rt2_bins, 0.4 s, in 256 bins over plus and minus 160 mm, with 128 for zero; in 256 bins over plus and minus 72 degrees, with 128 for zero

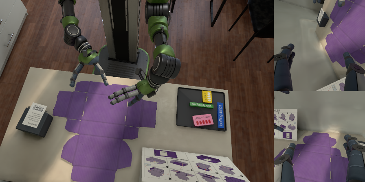R 527 8 219, 94 24 -26, 26 -96 8, 126, tips 0 -75 146, 12 74 147, -12 74 147. L 606 180 279, 50 -73 -47, -27 39 -88, 126, tips 0 75 145, 12 -74 147, -12 -74 147. Base. Camera 868 268 1034, -39 -5 -92, -18 98 2

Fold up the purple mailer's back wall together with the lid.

0 127 128 129 128 128 128 0 128 128 128 128 128 128 128 128 128 127 128 128 128 128 128 0 128 128 128 128 128 128 128 128 128 130 144 135
